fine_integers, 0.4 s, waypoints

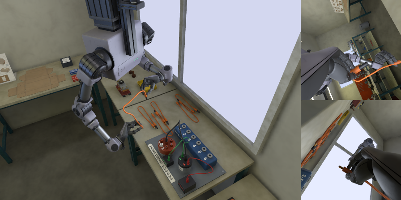R 132 -43 962, 78 60 18, -63 74 23, 8, tips 15 35 124, 21 59 125, 5 57 125, -12 43 56, -28 39 51. L 115 77 1159, 25 -93 -27, 96 27 -1, 9, tips 14 -34 125, 22 -60 126, 5 -57 126, -12 -43 56, -28 -40 51. Base. Camera 752 -780 1983, -44 63 -64, 84 53 -6
13204,-4312,96154,-3013,13972,7442,778,1486,3505,12393,2149,5891,12536,500,5674,12515,-1177,4280,5561,-2752,3916,5145,11508,7749,115945,11747,15564,-8998,943,1447,-3413,12518,2156,-5983,12596,500,-5731,12606,-1177,-4281,5564,-2782,-4048,5052,0,0,0

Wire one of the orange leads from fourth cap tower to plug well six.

8366,-8742,100558,-1620,12866,6778,0,1733,5601,11542,2050,4794,12120,500,4632,11999,-1154,4191,5656,-2738,3955,5110,12596,6996,114763,8633,14366,-8940,0,1751,-5817,11616,2058,-4663,12114,500,-4646,12106,-1162,-4240,5587,-2761,-4055,5045,11,21,-5
